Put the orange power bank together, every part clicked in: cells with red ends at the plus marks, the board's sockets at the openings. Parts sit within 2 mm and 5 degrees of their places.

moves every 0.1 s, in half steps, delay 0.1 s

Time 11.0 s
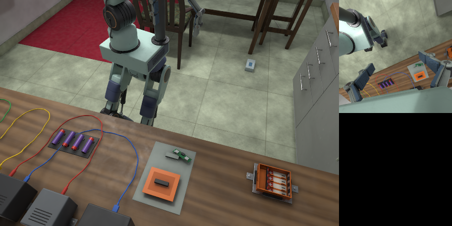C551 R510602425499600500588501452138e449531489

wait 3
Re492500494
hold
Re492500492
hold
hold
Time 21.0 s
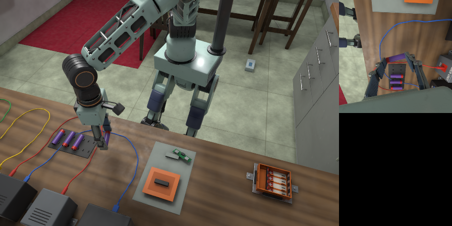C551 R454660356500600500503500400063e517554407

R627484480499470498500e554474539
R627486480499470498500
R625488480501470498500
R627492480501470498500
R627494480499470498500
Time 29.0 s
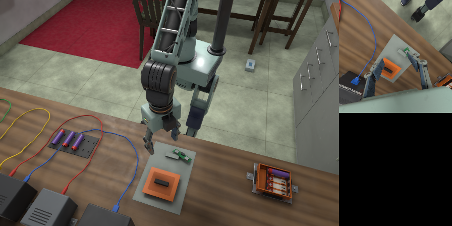C551 R496658350501600500581500559081e523544422

R379502521501474502500
R381504520501474502500
R380508523501472502500
R377508521499472502500
R379510521498472501500
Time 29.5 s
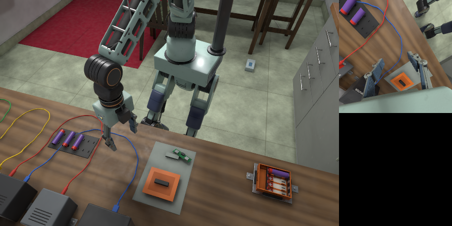C551 R462659356500600501563499577081e509546419

R381512520498472501500e441524483
R379516521501470502500
R384520522501470502500
R391526519499470502500
R409530517499472502500
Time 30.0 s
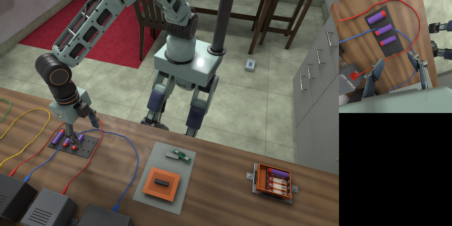C551 R430663362501600500540499592081e491554415

R441532510499480502500
R470532504
R492520500501498502500
hold
hold
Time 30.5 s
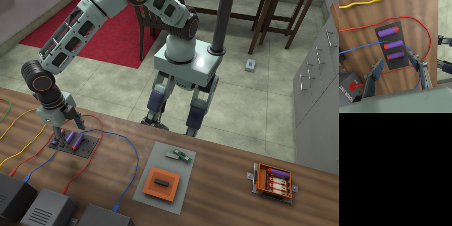C551 R419671364500600500528500596081e480561413

hold
R500514500
R501526502498502501500
R501528502
R500520500
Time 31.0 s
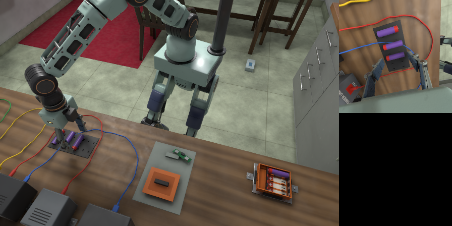C551 R419674364500600500529500596081e480561412

R500514500
R500508500
R500502500
hold
R500500500500500500474
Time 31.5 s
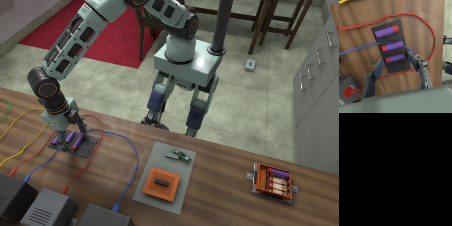C551 R419677364500600499529501596081e479562412

R500500500
hold
hold
hold
hold
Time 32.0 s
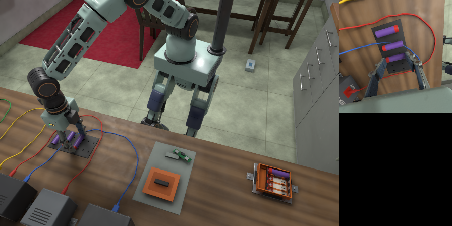C551 R419677364500600499529501596064e479562412

hold
hold
R500486500
R504470499500502500500
R529452494500516500500e535476505
R559444488500530500500e555464506
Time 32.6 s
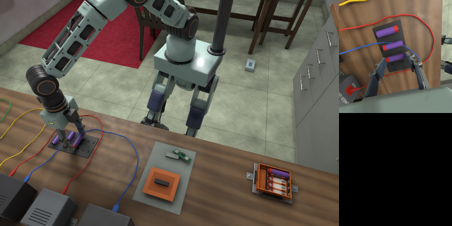C551 R419674364500600499530501595064e480561413

R592448481500534500500e571458510
R608462479501534498500
R618472476501534498500
R620478475502532499500
R622484475501530498500
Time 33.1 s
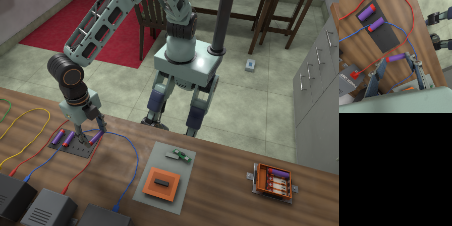C551 R443662359500600499557501582064e498551416

R622486475501528498500
R620488475499528498500e561484510
R620490475499528498500
R622492475499528498500
R620494475501528498500
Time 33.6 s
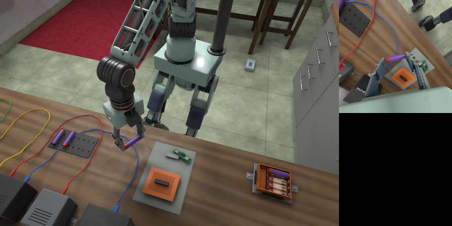C551 R476658352499600499577501564064e515545419

R620496475501528498500
R624496474499528498500
R622498475499526498500e552506500
R622498475499526498500
R621500473499528498500
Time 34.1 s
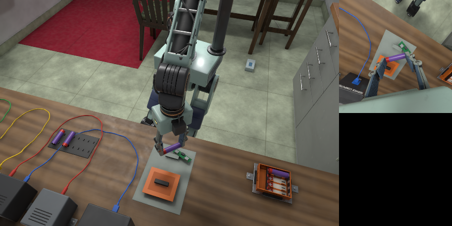C551 R509657345500600500591501542064e529545421

R620502475500528500500
R620502475501526498500
R620504475499526498500
R622506475499528498500e558530486
R622508475499528498500e562536485
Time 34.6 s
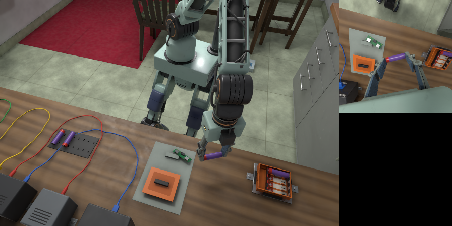C551 R542657338499600500598500517064e542550418

R619508473499528498500
R619512473499528498500
R620516475499528498500
R620520475499530498500
R608526479499530498500
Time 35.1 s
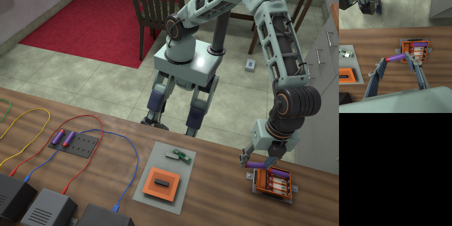C551 R575660331500600500600500491064e558562413

R588530482499528498500
R558534486499520498500
R527534493498510499500
R510522497
hold
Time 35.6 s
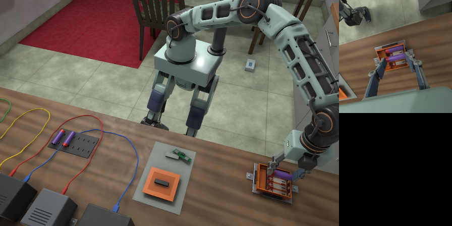C551 R595669327500600500595500470064e568576407

hold
hold
hold
R498504501
R498508501
R498514501
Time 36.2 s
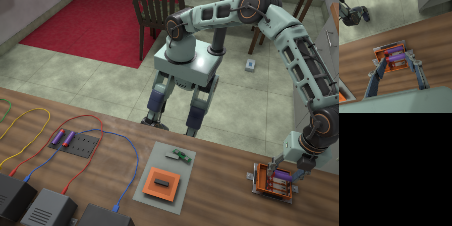C551 R596670327500600500595500470064e568576407

R498514501
R500512500
R500508500
R500506500
hold
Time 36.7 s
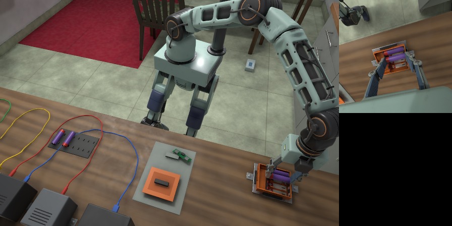C551 R595673327500600500595500470064e568577407

hold
hold
R500498500500500500510
R500498500500500500508
R500500500
hold
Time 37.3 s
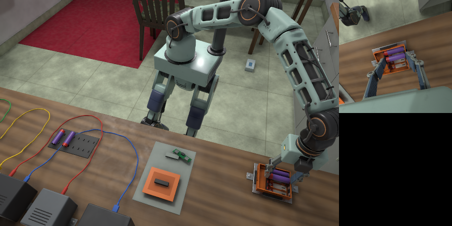C551 R595673327500600500595500470073e568577407

R500496500
R500488500
R500486500
R500492500
R500498500
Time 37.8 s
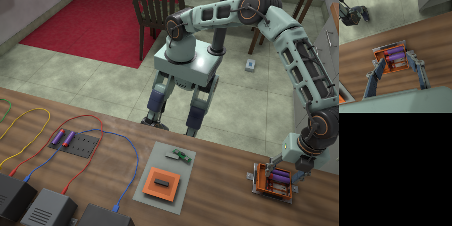C551 R595671327500600499595500470072e568576407

hold
R500500500500500500470
hold
hold
hold
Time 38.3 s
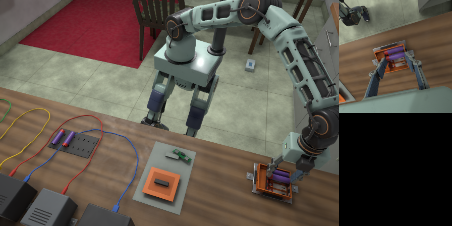C551 R596671327500600499595500470056e568576407

hold
hold
R500502500
R500508500
R500516500
R498520501e512512497
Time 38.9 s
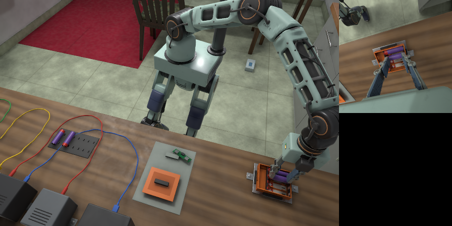C551 R596672327500600499595500470042e568577407

R498524501e509512495
R500522500
R500516500
hold
hold
R500498500
